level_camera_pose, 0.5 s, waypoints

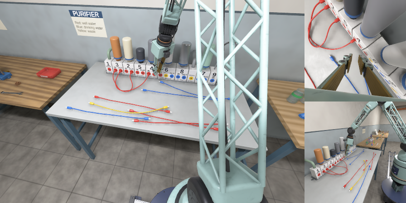R 39 533 856, -13 96 24, 83 -3 55, 27. Base. Head -24 45. Camera 651, 0 70 71, 100 0 0
R510633464487596524583497555027 B500500500 E500500

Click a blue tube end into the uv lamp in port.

R521639464480596517553496585027 E498499
